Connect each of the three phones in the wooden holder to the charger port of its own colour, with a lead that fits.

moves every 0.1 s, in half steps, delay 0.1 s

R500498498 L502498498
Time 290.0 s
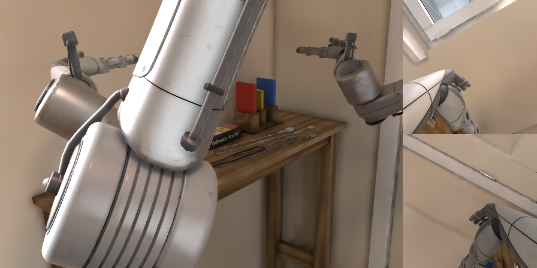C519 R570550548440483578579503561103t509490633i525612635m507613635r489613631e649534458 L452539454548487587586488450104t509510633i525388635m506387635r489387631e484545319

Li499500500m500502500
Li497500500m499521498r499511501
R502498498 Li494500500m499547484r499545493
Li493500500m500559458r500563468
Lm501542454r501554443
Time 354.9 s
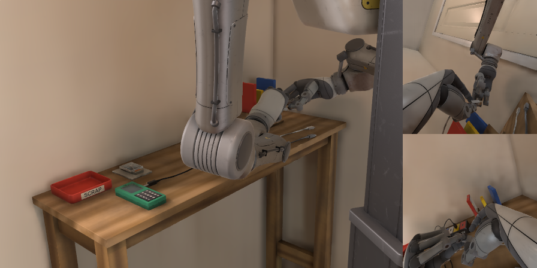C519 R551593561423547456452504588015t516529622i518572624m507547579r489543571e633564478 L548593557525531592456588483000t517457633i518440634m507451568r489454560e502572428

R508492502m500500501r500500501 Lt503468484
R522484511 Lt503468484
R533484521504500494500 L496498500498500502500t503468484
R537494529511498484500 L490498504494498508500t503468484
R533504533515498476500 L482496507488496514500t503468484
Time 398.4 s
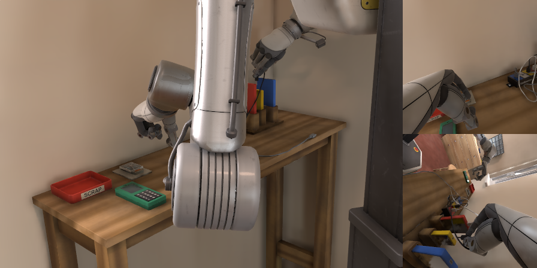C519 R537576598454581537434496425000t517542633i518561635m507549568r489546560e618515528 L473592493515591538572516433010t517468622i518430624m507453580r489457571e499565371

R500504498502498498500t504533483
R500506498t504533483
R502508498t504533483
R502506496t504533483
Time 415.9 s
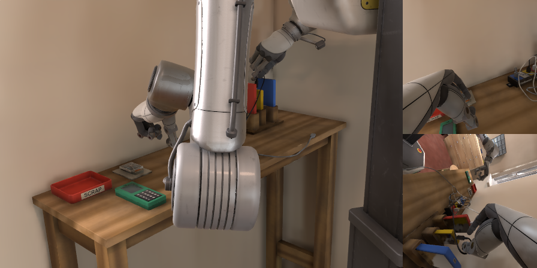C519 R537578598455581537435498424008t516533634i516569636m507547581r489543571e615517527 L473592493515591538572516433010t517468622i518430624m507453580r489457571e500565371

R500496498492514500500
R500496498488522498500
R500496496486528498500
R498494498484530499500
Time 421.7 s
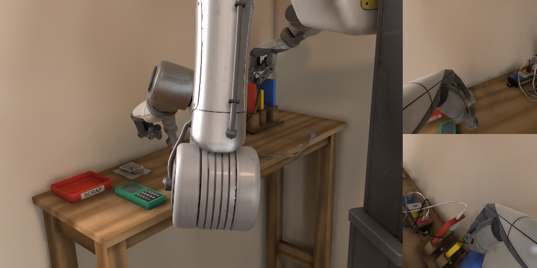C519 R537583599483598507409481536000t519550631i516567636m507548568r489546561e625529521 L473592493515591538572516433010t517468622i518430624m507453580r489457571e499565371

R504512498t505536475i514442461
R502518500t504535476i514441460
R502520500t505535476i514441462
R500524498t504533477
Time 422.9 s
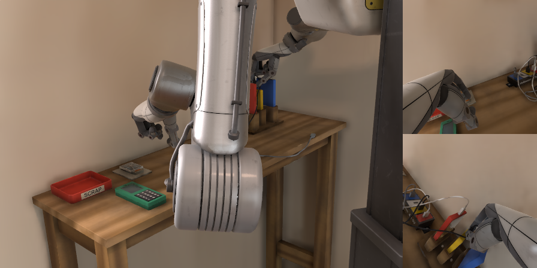C519 R538586599481598508409479536000t520557627i516572637m507548568r489547561e623529520 L473592493515591539572517433010t517468622i518430624m507453580r489457571e499566372

Rt503529480
Rt503529480
Rt503529480
Rt503529480
Rt503529480
Rt503529480
Rt503529480
Rt503529480
Rt503529480
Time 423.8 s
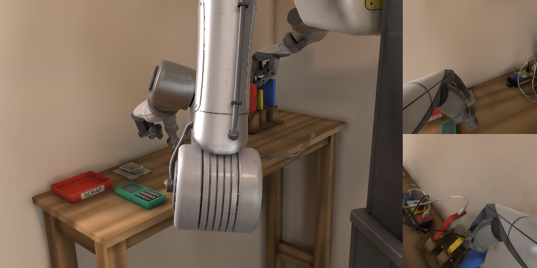C519 R538586599480598508409478536000t520557627i516572637m507548568r489547561e623530520 L473592493515591539572517433010t517468622i518430624m507453580r489457571e499566372

Rt503529480
R494530500t503527482i512444469
R494526500t500512493i509455480m500499503r500499503
R494520500t497489504i503481495m500499504r500497507
R492514500t496477507i501496499m500499510r500498507
R492508498496500492500t496477506m499500507r500499506
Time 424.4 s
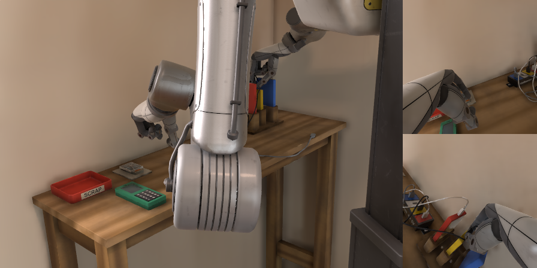C519 R537586600481598508409479536000t519549630i516568636m507547571r489544565e623529520 L473592493515591538572516433010t517468622i518430624m507453580r489457571e499566372

R490500496494500488500t496478506i500501499m499500506r500500505
R490490496494500486500t496478505m499501505
R496480496496500490500t496480504m500501506
R502472496m500501506
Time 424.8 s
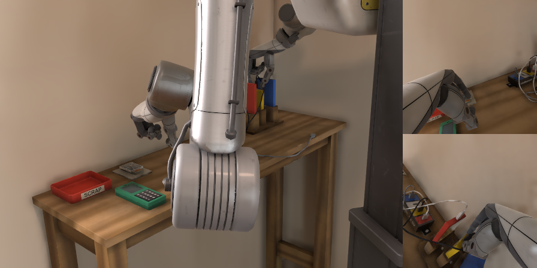C519 R536584599488599504408487537011t515530635i517568635m506547580r489544571e620527522 L473592493515591538572516433010t517468622i518430624m507453580r489457571e499566371

R502468496m500500501
R502474496t500502500m500500498
Rt502509499
Rt502510498
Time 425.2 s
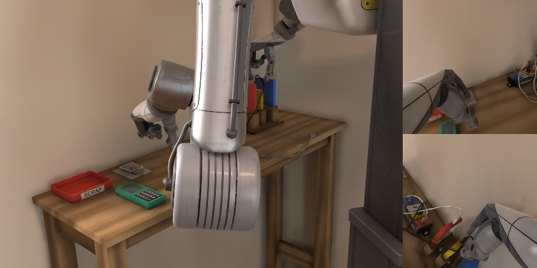C519 R536579599489599505408488537019t514523636i517568635m507548582r489544571e622525523 L473592493515591538572516433010t517468622i518430624m507453580r489457571e499566371

Rt502508499
hold
R502498498500504498500t501503500i500499501
R500500498498514496500t500503499i500498500m500499499
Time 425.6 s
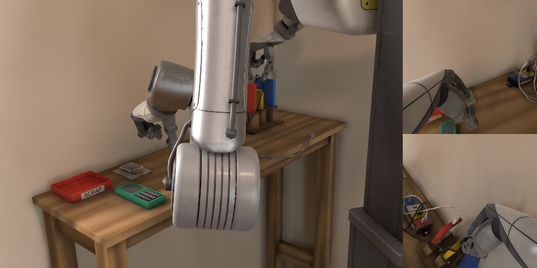C519 R536579599489599504408488537009t516532635i517568635m507548581r489544571e622525523 L473592493515591538572516433010t517468622i518430624m507453580r489457571e499566371

R498502498498516496500t500501500i500501500
R498504498498510498500t500502500i500498500
R500504498t500504499i500495499r500500499
Rt500501500i499500500r500499500
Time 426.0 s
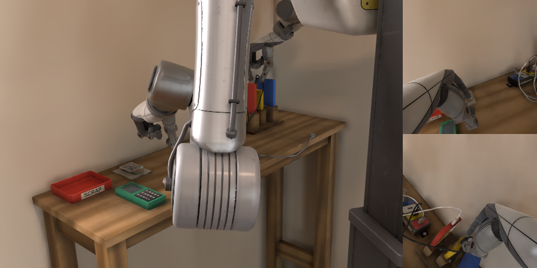C519 R536580599492600503411491545006t516535634i517567635m507547580r489544571e621526522 L473592493515591538572516433010t517468622i518430624m507453580r489457571e499565371

Rt500501500i500499500
Rt500505499i501496499m500500499r500500499
Rt500501500i500499500m500500501r500501500
Rt500503500i500497500r500500501
Rt500502501m500500501r500500501
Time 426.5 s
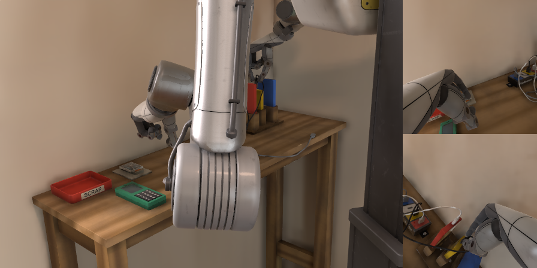C519 R536580599492600504411491545000t517539634i517563635m507547580r489544571e621526522 L473592493515591538572516433010t517468622i518430624m507453580r489457571e499566371

Rt499500500i499500500
Rt500508498i501493498m500500498r500500498
Rt501514495i502486495m500500496r500500497
Rt501515495i502485495r500500497
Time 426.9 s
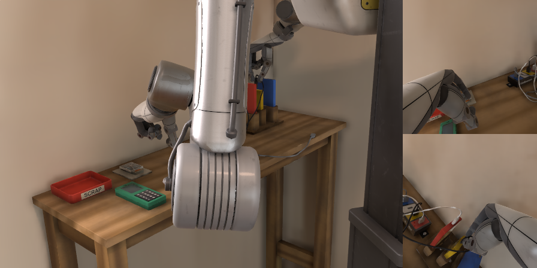C519 R536580599492600504411491545000t517541634i517560635m507547580r489544571e621526522 L473592493515591538572516433010t517468622i518430624m507453580r489457571e499566371

Rt501513495i502488495m500500496r500500497
Rt501510497i502490497m500500497r500500497
Rt501511496i502489496m500500497r500500497
Rt501513496i502488496m500500497r500500497
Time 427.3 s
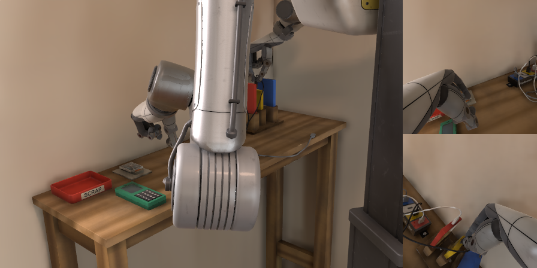C519 R536580599492600504411491545000t517542633i518559635m507547575r489544567e621526522 L473592493515591538572516433010t517468622i518430624m507453580r489457571e499566371

Rt501514495i502486495m500500497r500501497
Rt501515494i502485494m500500497r500501497
Rt501515495i502486494m500500497
R500502498t501513496i502488495m500500497r500501498
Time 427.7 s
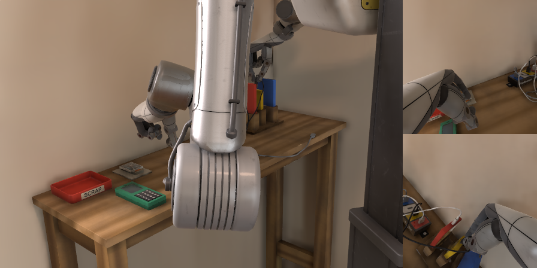C519 R536580599492600504411491545000t517542633i518559635m507547571r489545563e621526522 L473592493515591538572516433010t517468622i518430624m507453580r489457571e499566371

R500506498t501512496i502489496m500501497r500501498
R502510498t501511496i502490496
R502516496t500507498i501494498r500501499
Rt500506498i501495498m500500501r500500501
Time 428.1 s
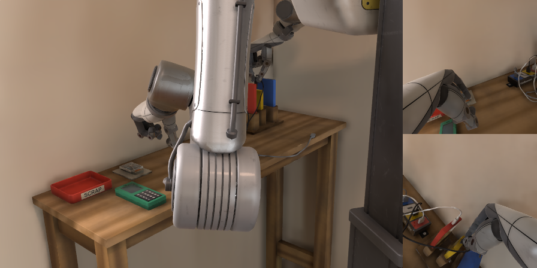C519 R536580599492600504411491545000t517542634i518559635m507548568r489546561e620526522 L473592493515591538572516433010t517468622i518430624m507453580r489457571e499565371

Rt500505499m500500502r500500502
Rt500505499m500499503r500499503
R502514498t500505499m500499503r500499503
Rt500505498m500499503
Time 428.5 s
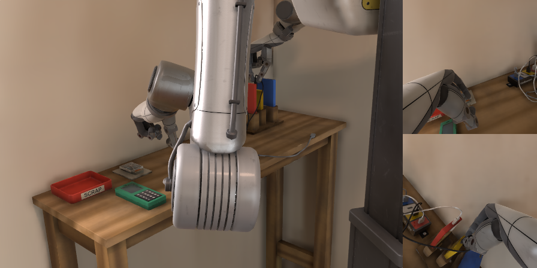C519 R535580599492600504411491545000t517542634i518560635m507548571r489545563e620526522 L473592493515591538572516433010t517468622i518430624m507453580r489457571e499566371

Rt500505498m500500503r500499502
R504516496t500505498
R506518496t500505499m500500502r500500502
R506522496
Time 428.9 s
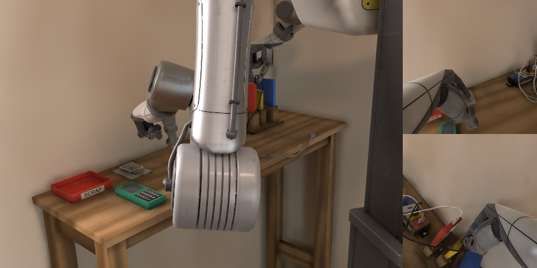C519 R536580599491600504411491545000t517543633i518561635m507547574r489544565e620526522 L473592493515591538572516433010t517468622i518430624m507453580r489457571e499566371

R506526496
R506528496
R502512498t501509497i501491497
R502508496t501510497i501490497m500500499r500500499
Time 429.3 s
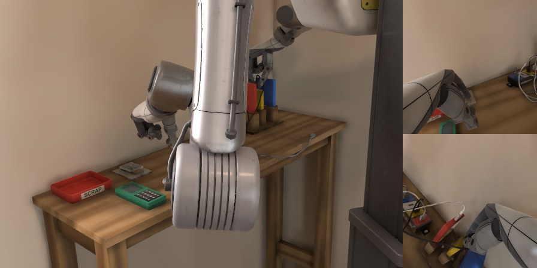C519 R536584599492600504411491545000t517541634i518562635m507547575r489545567e620527522 L473592494515591538572516433010t517468622i518430624m507453580r489457571e499566371

Rt501511496i502488496
R502506496t501512496i502487496m500500498r500500498
Rt501512496i502486495
Rt501513496i502484495m500500498
Rt501512496i502486495r500501499
